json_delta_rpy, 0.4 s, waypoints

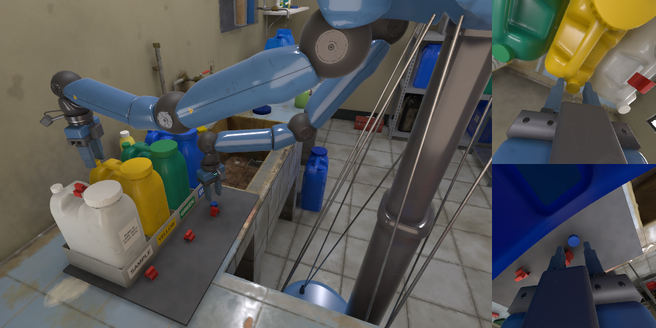R 476 65 386, 0 0 -100, -21 -98 0, 37. L 685 344 616, 0 0 -100, -50 87 0, 39. Base. Camera -90 670 1039, 48 -70 -53, -83 -56 -1

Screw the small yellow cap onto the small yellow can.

{"right": {"position": {"x": -0.1, "y": -0.1, "z": 0.2}}, "left": {"position": {"x": 2.9, "y": 1.4, "z": 0.4}, "rotation": {"roll": -0.1, "pitch": -0.5, "yaw": 41.1}}}
